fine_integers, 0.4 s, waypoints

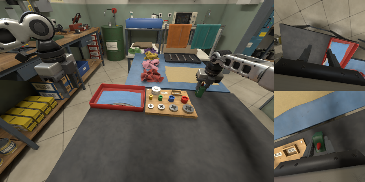R 625 -389 58, 19 -4 -98, -23 -97 0, 32. L 437 253 193, 0 -1 -100, 99 -10 0, 50. Base. Head 0 39. Camera 126 0 439, 78 0 -63, 0 -100 0
62508,-38886,5793,30852,-3563,2978,3242,43715,25269,19266,23294,21023,-94,5037,0,0,0,1,6814

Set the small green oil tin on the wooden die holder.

62494,-38895,5823,30855,-3567,2973,2691,43715,25269,19266,23294,21023,-94,5037,-2,0,0,19,6814
